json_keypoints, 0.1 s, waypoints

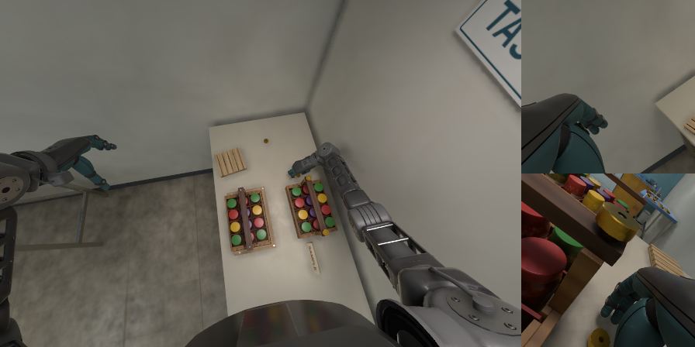R 489 -266 829, 1 2 -100, -2 100 2, 42, tips 15 18 124, 24 75 125, 6 75 125, -10 41 67. L 461 363 1290, 0 0 -100, -100 0 0, 96, tips 15 12 123, 21 -106 124, 4 -106 125, -13 -107 122. Base. Camera 213 -9 1721, 33 -6 -94, -18 -98 0
{"right": {"points": [488.2, -268.4, 949.4, 490.0, -297.4, 828.9, 488.4, -235.5, 829.9], "thumb": [14.9, 18.3, 124.0], "index": [23.7, 75.4, 125.2], "middle": [6.3, 75.1, 125.1], "ring": [-10.1, 40.5, 66.6]}, "left": {"points": [460.7, 363.4, 1409.9, 402.7, 363.4, 1289.9, 518.7, 363.4, 1289.9], "thumb": [15.1, 12.0, 123.1], "index": [21.1, -105.7, 124.2], "middle": [4.0, -106.2, 125.3], "ring": [-12.5, -106.9, 121.5]}, "base": [0.0, 0.0, 0.000]}

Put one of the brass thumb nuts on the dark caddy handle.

{"right": {"points": [488.0, -267.1, 936.2, 490.2, -297.3, 815.9, 488.7, -234.6, 816.5], "thumb": [15.0, 17.7, 123.8], "index": [23.6, 75.5, 125.1], "middle": [6.3, 75.5, 125.9], "ring": [-10.2, 40.6, 66.7]}, "left": {"points": [460.7, 363.3, 1410.0, 402.7, 363.3, 1290.0, 518.7, 363.3, 1290.0]}}
